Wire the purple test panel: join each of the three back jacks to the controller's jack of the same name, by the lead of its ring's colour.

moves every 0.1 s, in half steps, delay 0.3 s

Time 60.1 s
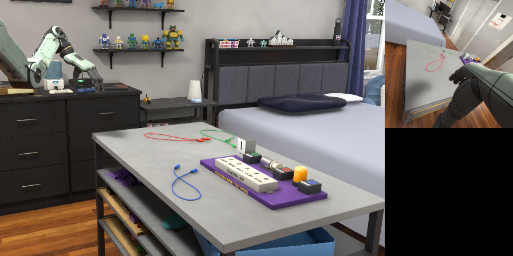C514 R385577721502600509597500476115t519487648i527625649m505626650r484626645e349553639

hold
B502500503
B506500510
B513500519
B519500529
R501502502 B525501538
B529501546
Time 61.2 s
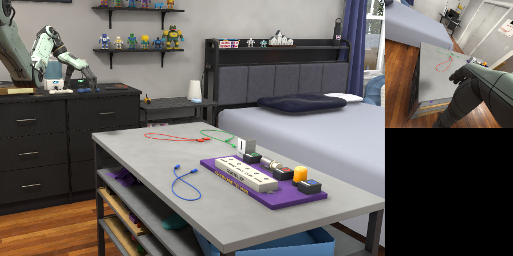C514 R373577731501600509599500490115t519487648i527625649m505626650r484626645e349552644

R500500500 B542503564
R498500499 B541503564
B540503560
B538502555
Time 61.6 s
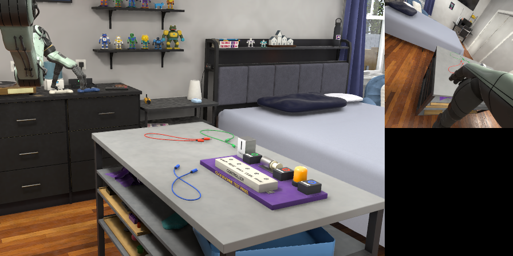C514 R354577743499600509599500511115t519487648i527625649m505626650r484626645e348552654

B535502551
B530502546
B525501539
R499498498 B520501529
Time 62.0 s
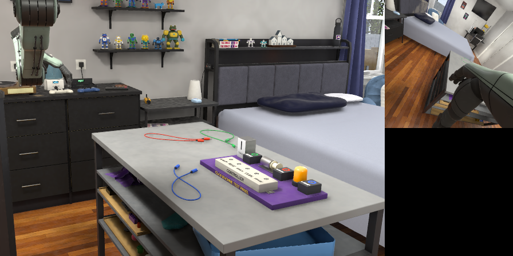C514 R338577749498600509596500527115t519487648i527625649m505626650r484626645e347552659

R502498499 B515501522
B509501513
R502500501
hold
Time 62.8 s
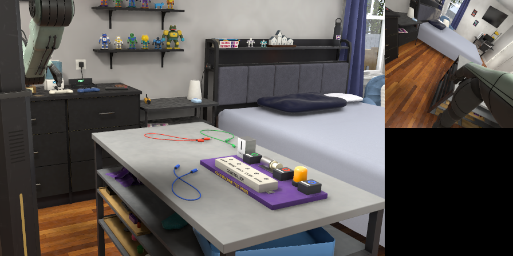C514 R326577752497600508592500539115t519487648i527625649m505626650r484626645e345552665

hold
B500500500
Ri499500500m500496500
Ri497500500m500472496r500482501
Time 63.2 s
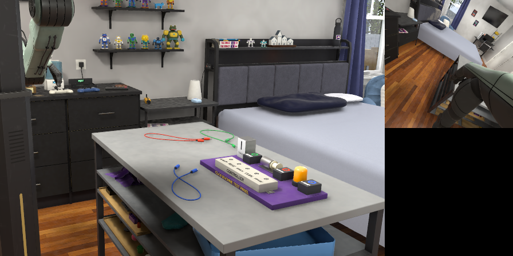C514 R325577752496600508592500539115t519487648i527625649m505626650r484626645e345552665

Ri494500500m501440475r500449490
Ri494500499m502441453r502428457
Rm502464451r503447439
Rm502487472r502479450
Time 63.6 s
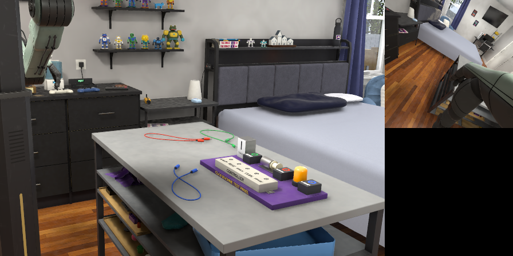C514 R325577752496600508592500539108t519487648i525625649m505604647r484613646e345552665

Rm501497490r501498477
Rm500498494
Rt500501500i499500500
R507502498t500504501i499497500
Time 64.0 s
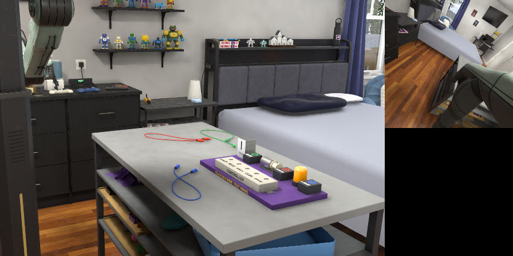C514 R325577752496600508592500539081t519487647i520620650m508553595r486548581e345552665

R515506492502500501500t500507501i500494500
R535520487506500500500t500509501i500492500
R556538484511502499500t500510500i500491499
R575556483515504498500t500510500i500490500
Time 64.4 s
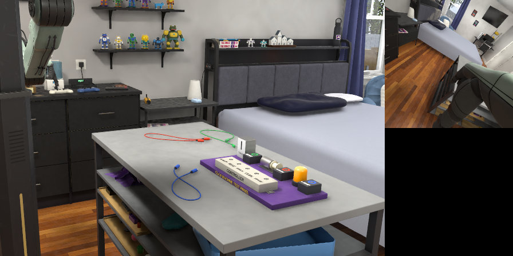C514 R327577751496600509592500539074t520491648i519616650m507552590r487548580e346554664

R583564485519504499500t500511500i500490497
R586564482519506499500t500510499i500490491
R587558476517510498500t500510494i501490486
R589548468515512498500t501511486i502491484
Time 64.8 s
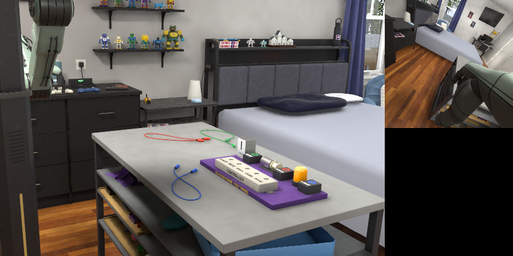C514 R342588748497598520593495537053t520505649i520602649m507552590r487548580e356569654

R591538460513512497500t502510482i502492490
R591526454511514499500t502508487i502492496
R593518448506514500500t501508493i501494499
R592514444504516501500t500509498i501495500
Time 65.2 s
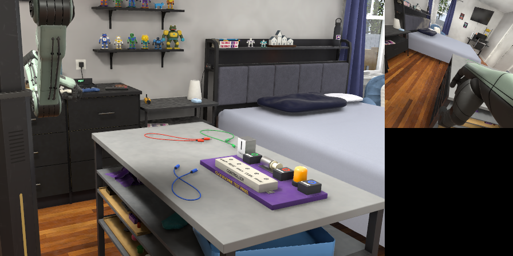C514 R359598743500595530595491530033t521518639i522589632m507552590r487548580e366580643

R590508441504516501500t500508499i501495500
R586504440502516501500t500506500i500496500
R585502438502516501500t500501500
R585498438502516501500t500501500
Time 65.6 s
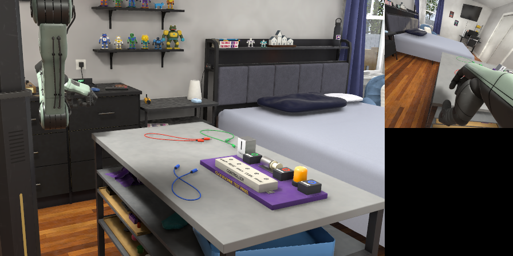C514 R380602731502594535598490519019t522529629i523582631m507552590r487548580e377588630

R586496436500516500500t500502500i500499500
R586496436499518502500t500501499i500496499m500500499r500500499
R584496436499518502500t500499500i500499500
R582494435500516500500t500501500m500501500
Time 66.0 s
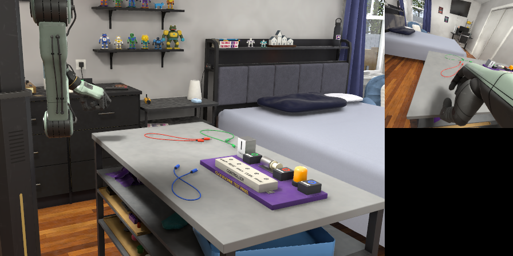C514 R401601715506593537599492506013t522533629i523579631m507552590r487548580e386593615

R582494433500516500500
R582494433500518500500t500501500
R582494433500518500500
R582496433500516500500
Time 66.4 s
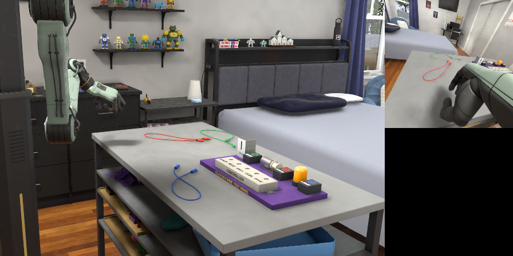C514 R420600700508593536600494493012t522534628i523578631m508552589r487548579e390595604

R583496431500516500500
R581494431502516501500
R581494431502518501500
R579494430500518500500
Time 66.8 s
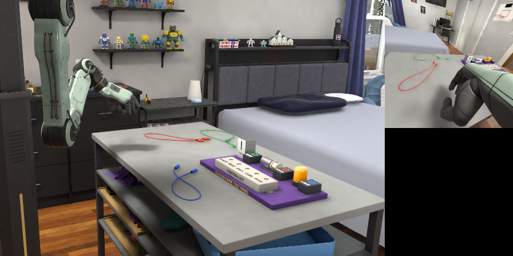C514 R438599685511593536598495481012t522535628i523578631m508553589r487548579e391595594

R579494430500516500500
R579496428500516500500
R578496426501516498500
R576496427502516499500
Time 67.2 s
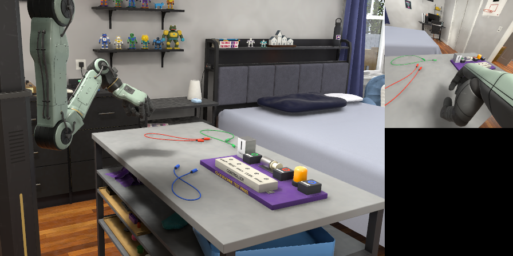C514 R455597669514592536595497470012t522535628i523578631m508553589r487548579e388595589

R573496429502516499500
R573498429501516498500
R572498426501516498500
R570500424502516499500
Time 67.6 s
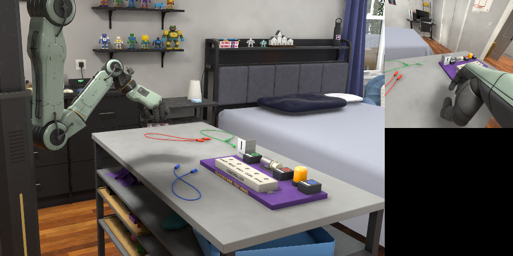C514 R472596653517592536591499459012t522535628i523578631m508553589r487548579e384594589

R571500420503516497500
R572500418503514497500
R570500417503514497500
R562502425502514499500
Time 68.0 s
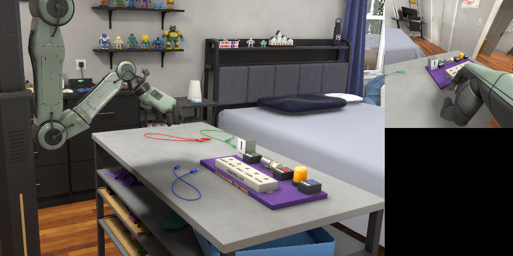C514 R487596636522591536586500449012t522535628i523578631m508553589r487548579e385595592

R552504439502512499500
R536504458501508498500
R521504475501506498500
R509504488
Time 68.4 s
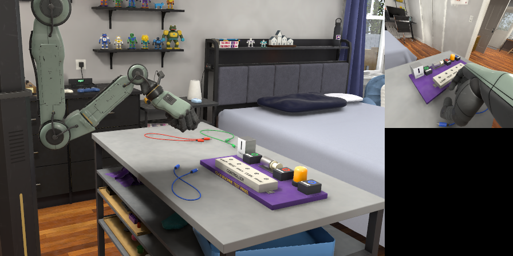C514 R500597619525590537581501441012t522535628i523578631m508553589r487548579e389595595

hold
R502500501
hold
hold
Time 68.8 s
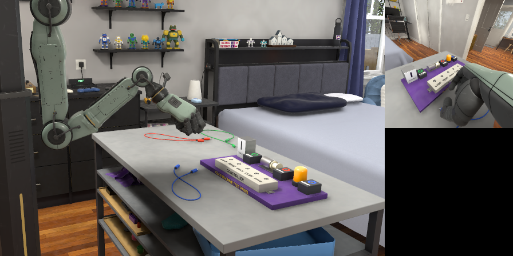C514 R503597616527589536580501439012t522535628i523578631m508553589r487548579e390595596

R500504500
R500514500e498516499
R500528500e498532499
R500542500e496540499
R500550500e490540497
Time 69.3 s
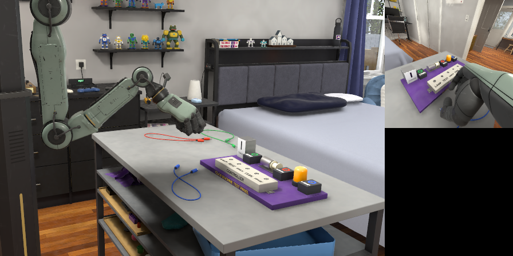C514 R503598616527589536580500439012t522535628i523578631m508553589r487548579e390596596

R500546500e494540498
R500540500e498540499
R500538500e500540500
R500538500e500540500
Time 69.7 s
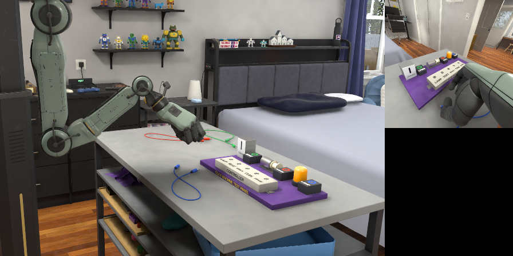C514 R503606616527589536580500439012t522535628i523578631m508553589r487548579e389602595

R500536500e500540500
R500536500e500540500
R500538500e498540499
R500538500e500540500
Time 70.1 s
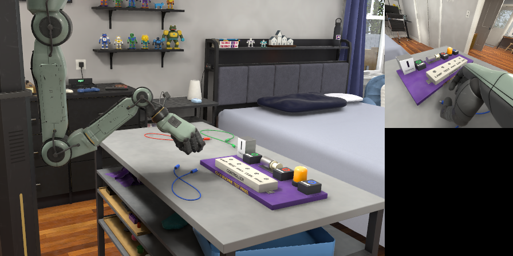C514 R503616616527589536580500439012t522535628i523578631m508553589r487548579e389613595

R500534500e502540501
R500524500e508538502
R500512500e506522502
hold
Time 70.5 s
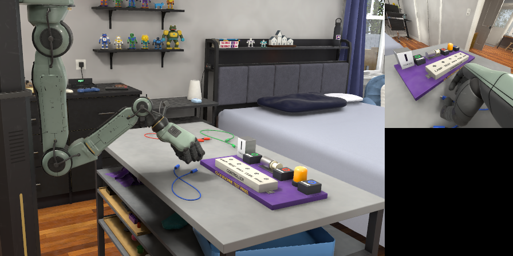C514 R503625616527589536580500439012t522535628i523578631m508553589r487548579e390622595

hold
hold
hold
hold
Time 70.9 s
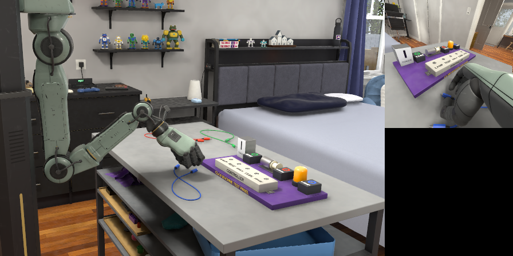C514 R503627616527589536580500439012t522535628i523578631m508553589r487548579e390625596

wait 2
R507510498
R512520495501500498500
R512526493
R510530492
